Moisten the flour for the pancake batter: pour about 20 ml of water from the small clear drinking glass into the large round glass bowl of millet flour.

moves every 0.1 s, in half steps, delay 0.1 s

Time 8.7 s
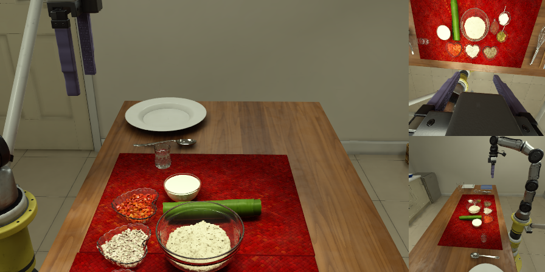C528 R455558406500600500496500400080e394518438

hold
R501504507
R498508517500502497500
R498518535498504494500
R499528558497508490500
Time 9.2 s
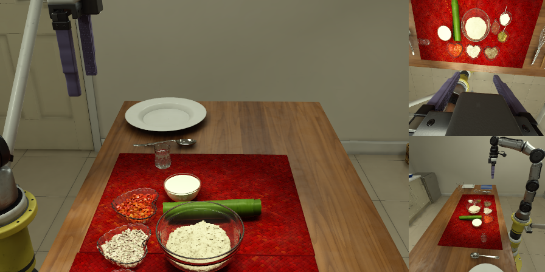C528 R455559408502600500495500400080e392518439

R498538579497510487500
R497542591496512485500
R497548596496512485500
R498550598497512484500
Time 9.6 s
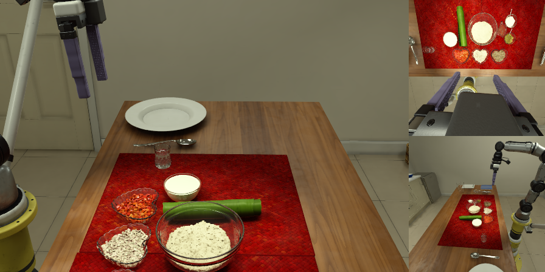C528 R455568426511599495487497401080e379518444

R500550597497512484500
R500550597497512484500
R501552595497512484500
R501554595497512484500
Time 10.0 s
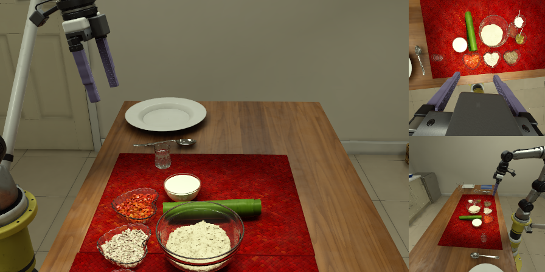C528 R454579447522597491478496403080e369520440

R504556596497512484500
R506556594497512484500
R506558594497512484500
R506562591497512484500
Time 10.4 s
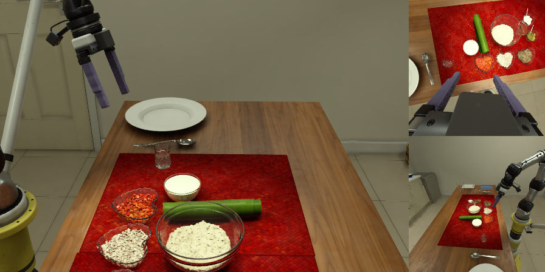C528 R455591467532593485468496405080e374520436

R509564589497512484500
R512568586496512485500
R515570581497512484500
R517574577497512484500
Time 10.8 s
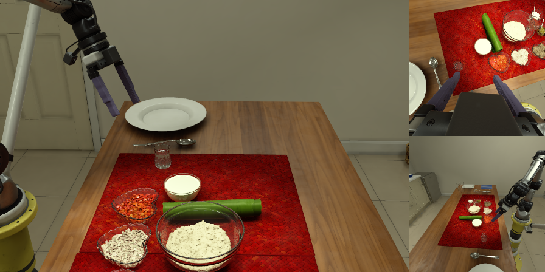C528 R456605486541588478460497409080e387520445

R522580567498512486500
R529586554498510486491
R531580534499508490500
R528568515499504496500
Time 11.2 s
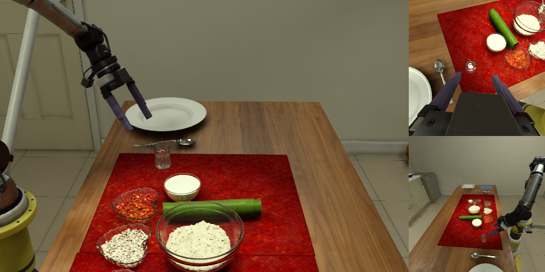C528 R462623500549583473452499412071e399526465

R524548504
R516532497
R509516498
hold
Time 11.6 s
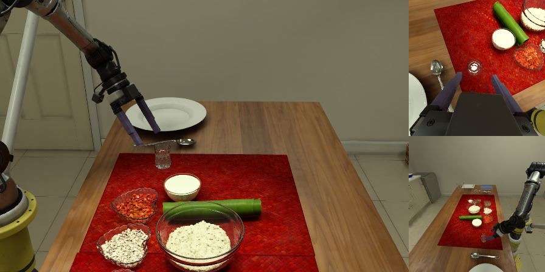C528 R466633501549582472451500413071e405531473

R502500499
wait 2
R504506499
R509518498
R517534496
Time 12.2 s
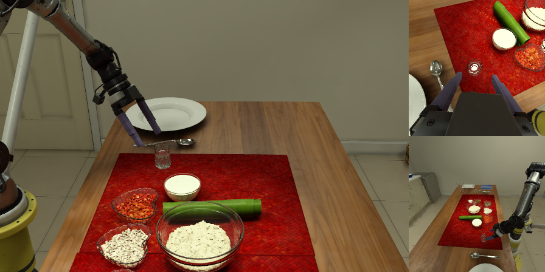C528 R467633500549582472451500413071e406532474

R526550491
R527554488
R524546488500500500487
R518532490
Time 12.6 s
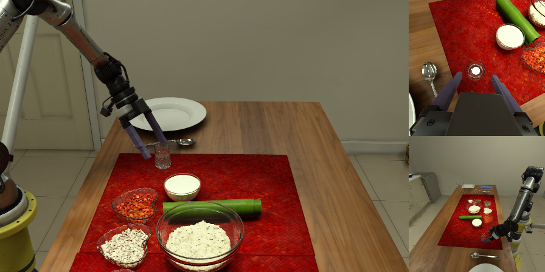C528 R472643499549582472451500413071e412536478

R513520494
R506510498
R502504499
hold
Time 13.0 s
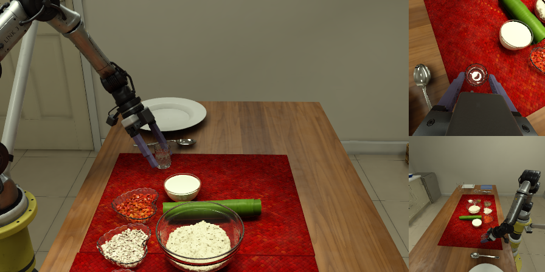C528 R474648497549582472451500413058e415539479

R500498500500500500475
hold
hold
hold
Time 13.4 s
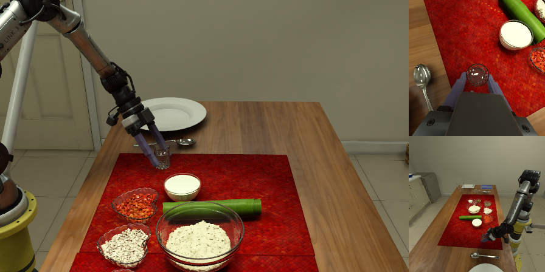C528 R475648497549582472451500413045e415539479

hold
hold
hold
R500492500
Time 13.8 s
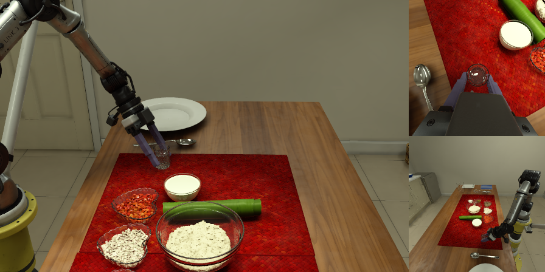C528 R474648497549582472451500413044e415539479

R500480500
R502462499
R502446493
R506430479
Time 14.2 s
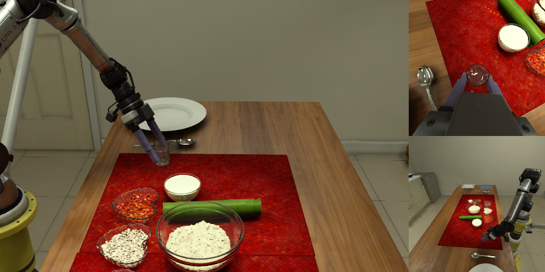C528 R475644497549582472451500413044e413537477

R511424463
R514432442500502500500
R520446424500506500500
R524464413500508500500
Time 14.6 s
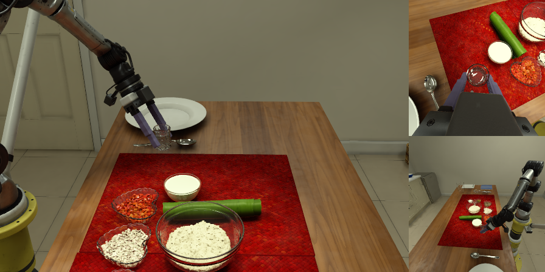C528 R477629489549583472451500413044e408529466

R524480407499510498500
R524492404499512498500
R525496401500514500500
R526498403500516500500
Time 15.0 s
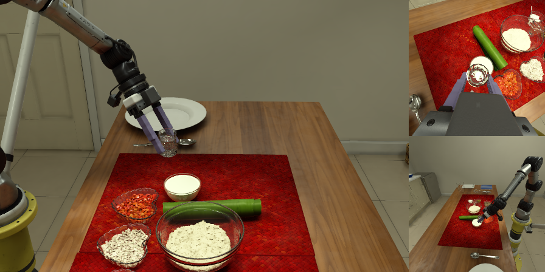C528 R482624469547583469444500417044e405526457

R524498404500516500500
R523500406504514507500
R521502407510514512500
R520502411515514518500
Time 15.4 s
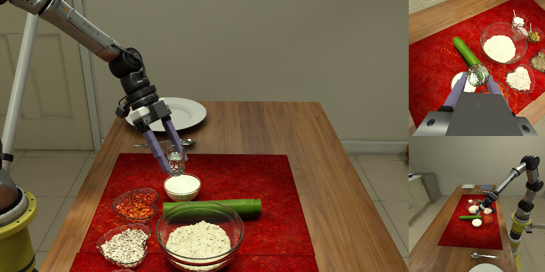C528 R487624448541585466436500424044e407526450

R519502414519512520500
R518502415521510522500
R517502418518508519500
R516500429513504513500
